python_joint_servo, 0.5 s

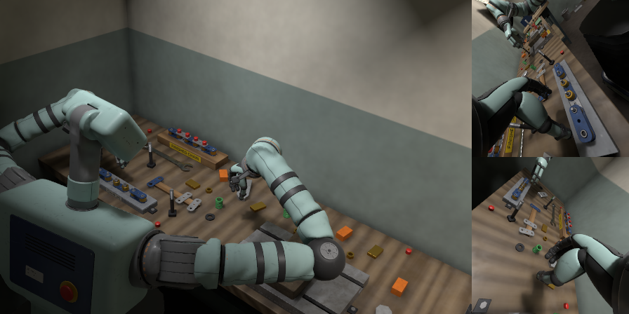R joints 66 76 -25 123 121 -88 33, 472 -185 126, 0 0 -100, 58 81 0, 26, tips 13 20 104, 17 59 105, 4 58 105. L joints 51 75 -15 110 143 -101 -11, 463 253 83, 1 0 -100, -6 100 0, 73, tips 13 3 104, 18 -82 105, 4 -82 106. Torso joints 147. Base. Camera -497 -643 942, 75 37 -55, 46 -89 4
right.servo_j([1.154, 1.334, -0.440, 2.142, 2.107, -1.542, 0.572])
right.gripper.move(0.026)
right.move_thumb(0.013, 0.020, 0.104)
right.move_index(0.017, 0.059, 0.105)
right.move_middle(0.004, 0.058, 0.105)
left.servo_j([0.887, 1.306, -0.262, 1.925, 2.499, -1.763, -0.194])
left.gripper.move(0.073)
left.move_thumb(0.013, 0.003, 0.104)
left.move_index(0.018, -0.082, 0.105)
left.move_middle(0.004, -0.082, 0.106)
torso.move(0.147)
base.move(0.000, 0.000, 0.000)

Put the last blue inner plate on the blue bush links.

right.servo_j([1.152, 1.334, -0.439, 2.142, 2.106, -1.541, 0.571])
right.move_thumb(0.012, 0.020, 0.104)
left.servo_j([1.014, 1.274, -0.402, 2.108, 1.978, -1.513, 0.508])
left.move_thumb(0.013, 0.004, 0.104)
left.move_middle(0.003, -0.082, 0.106)
